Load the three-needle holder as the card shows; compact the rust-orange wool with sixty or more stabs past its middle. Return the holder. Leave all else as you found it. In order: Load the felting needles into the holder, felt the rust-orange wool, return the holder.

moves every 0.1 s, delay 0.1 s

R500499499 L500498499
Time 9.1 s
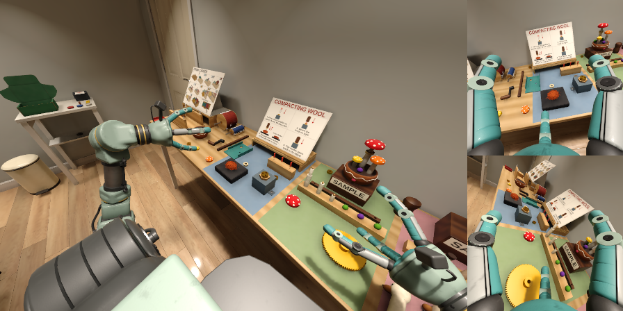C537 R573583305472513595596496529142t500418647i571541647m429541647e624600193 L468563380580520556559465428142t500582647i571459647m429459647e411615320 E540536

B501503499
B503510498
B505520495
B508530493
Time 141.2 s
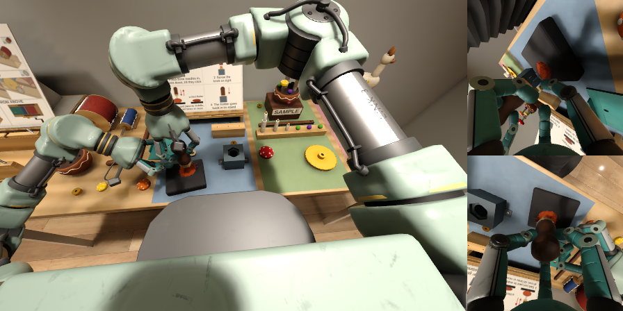C555 R463590322500600500400500500030t500478645i520512645m481512646e533527331 L448609322574567503433574498010t500500647i517490608m484490608e370593264 E495555

hold
hold
R501498499500506500500
R502498499500512500500
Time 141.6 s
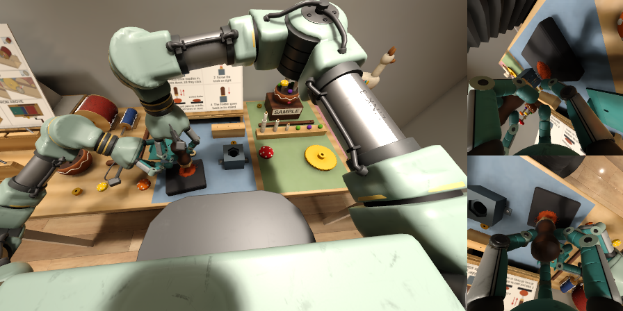C555 R463590323500600500400500497030t500478645i520512645m481512646e533527331 L448609322574567503433574498010t500500647i517490608m484490608e370593264 E495555

R501498499500522500500
R501498498500530500500
R501498498500536500500
R501498499500540500500
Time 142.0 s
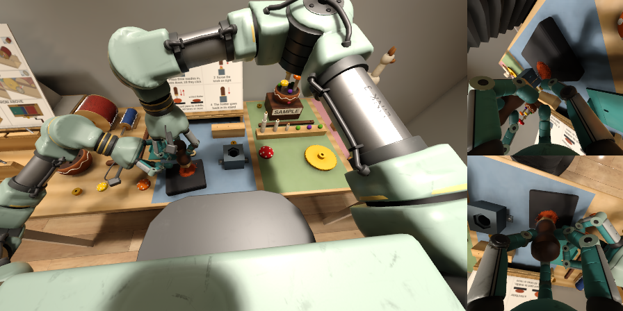C555 R463590322500600500403500522030t500478645i520512645m481512646e532524330 L448609322574567503433574498010t500500647i517490608m484490608e370593264 E495555

R501499499500541501500
R501498500500542501500
R502498499500542501500
R502498499500543500500
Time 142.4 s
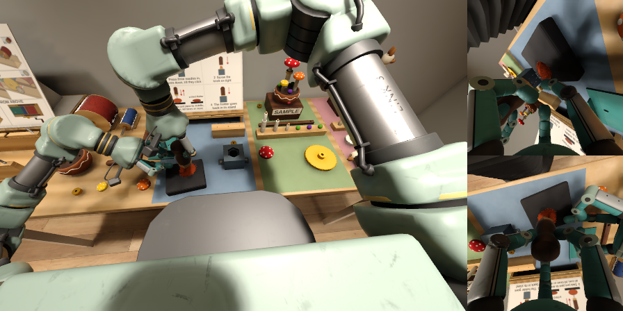C555 R463590322500600500423500564030t500478645i520512645m481512646e532518328 L448609322574567503433574498010t500500647i517490608m484490608e370593264 E495555

R501499499500543500500
R501498499500542500500
R501498499500540500500
R501498499500536501500
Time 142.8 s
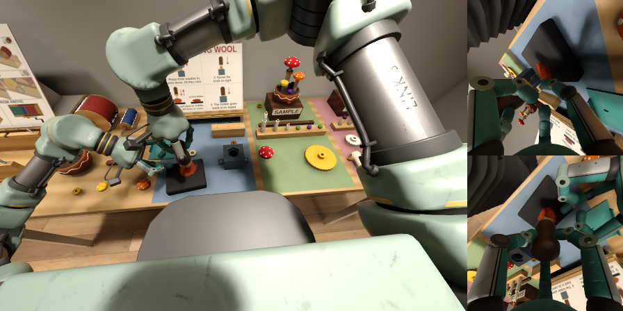C555 R463590322500600500462500593030t500478645i520512645m481512646e530511324 L448609322574567503433574498010t500500647i517490608m484490608e370593264 E495555

R501499499500529500500
R501498499500521500500
R501496499500512500500
R501492499
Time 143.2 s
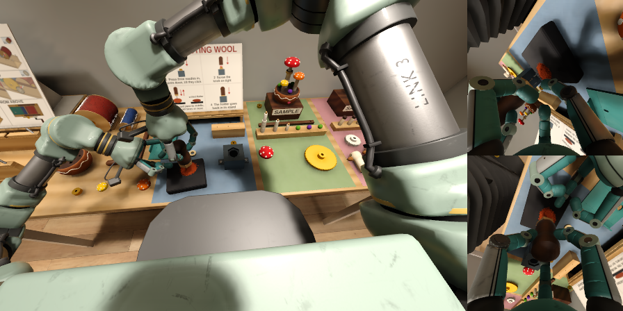C555 R463590322500600500494500600030t500478645i520512645m481512646e529506321 L448609322574567503433574498010t500500647i517490608m484490608e370593264 E495555

R502489499
R502487499
R502487499
R501489499
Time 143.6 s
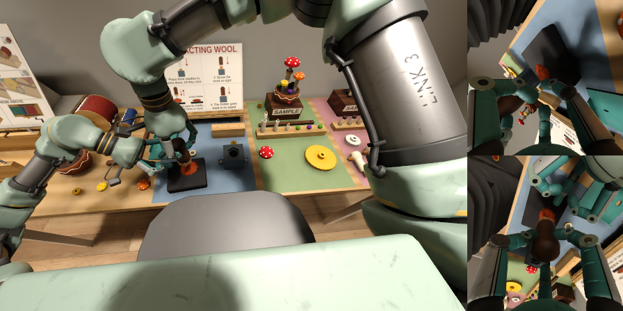C555 R463588322500600500497500600030t500478645i520512645m481512646e529504320 L448609322574567503433574498010t500500647i517490608m484490608e370593264 E495555

hold
hold
R501497499
hold
hold
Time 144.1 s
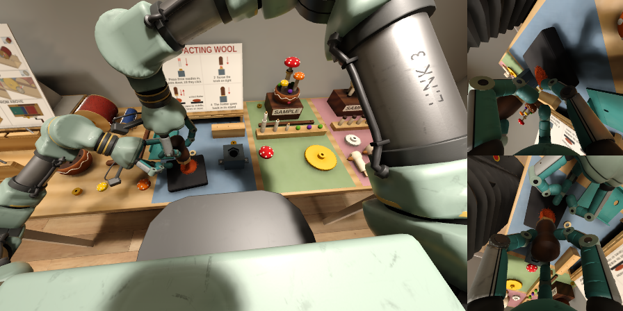C555 R463586322500600500497500600030t500478645i520512645m481512646e529503319 L448609322574567503433574498010t500500647i517490608m484490608e370593264 E495555

hold
R501500499 L504500500
R501502499 L508502502
R501504499 L512505504
R502505499 L513507505
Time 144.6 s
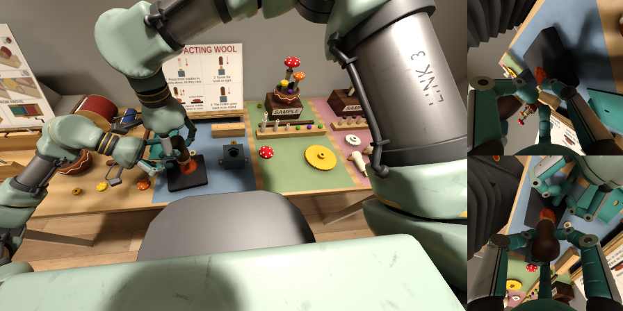C555 R463586322500600500497500600030t500478645i520512645m481512646e529503319 L449609322574567503433574498010t500500647i517490608m484490608e371594265 E495555

R502504499 L511510504
R501503499 L507511502
R501501499 L504511500
L502509499
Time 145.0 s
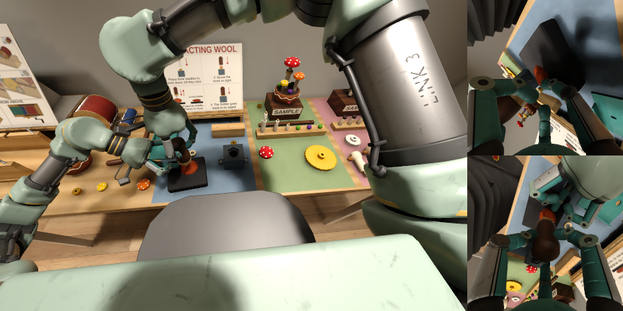C555 R463588322500600500497500600030t500478645i520512645m481512646e529504320 L452612323574567503433574498010t500500647i517490608m484490608e373596266 E495555

R501499499 L501507499
L501506499
L501504499
hold
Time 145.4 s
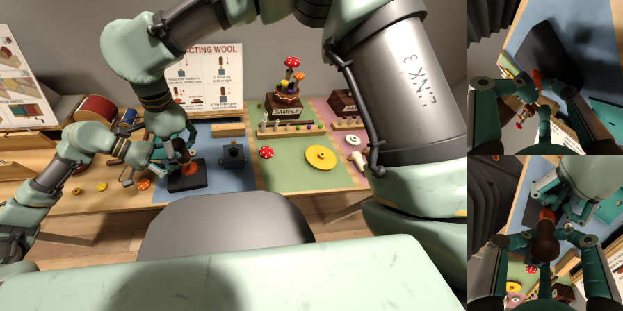C555 R463588322500600500497500600030t500478645i520512645m481512646e529504320 L452616324574567503433574498010t500500646i517490608m484490608e374598266 E495555

hold
hold
R501497499
R501495499 Lt500502502
R501493499i470481479m531483480 Lt500503502
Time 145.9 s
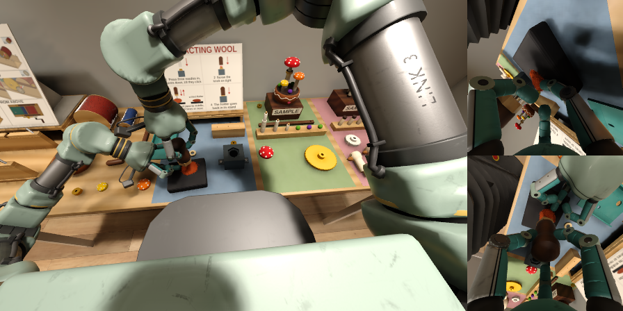C555 R463588322500600500497500600030t500478645i520512645m481512646e529504320 L452616324574567503433574498011t500498646i517490608m484490608e374598265 E495555

R501492499
R501491499
R502491499 Lt500504502
R502491499
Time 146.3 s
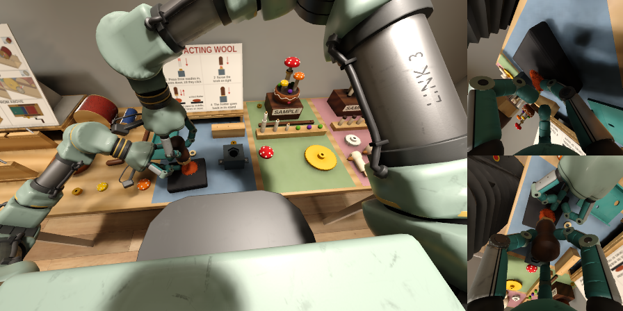C555 R463586322500600500497500600030t500478646i521512645m481511646e529503319 L452616324574567503433574498010t500499646i517490608m484490608e374598265 E495555

R502491499
R501491499
R501491499
R501491499 Lt500504501
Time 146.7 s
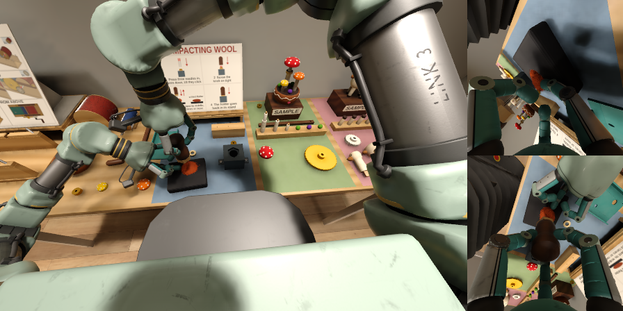C555 R463583322500600500497500600030t500478646i521512645m481511646e530502319 L452616324574567503433574498010t500499647i517490608m484490608e374598265 E495555

R501492499
hold
hold
hold
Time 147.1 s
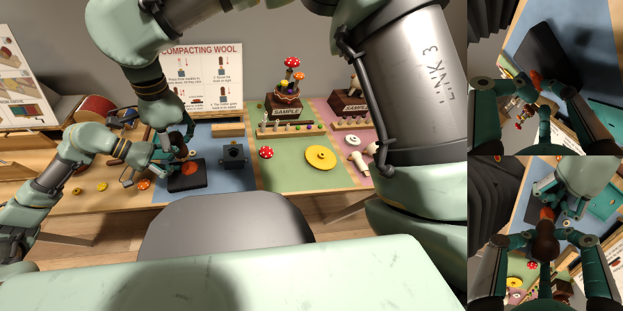C555 R463582323500600500497500600030t500478646i521512645m481511646e530501318 L452616324574567503433574498010t500499646i517490608m484490608e373598265 E495555

Lt500504502
hold
Lt500505502
hold
R502500500 Lt500505503
R502511500
R502530500
R502537500 Lt500504502
R501528499
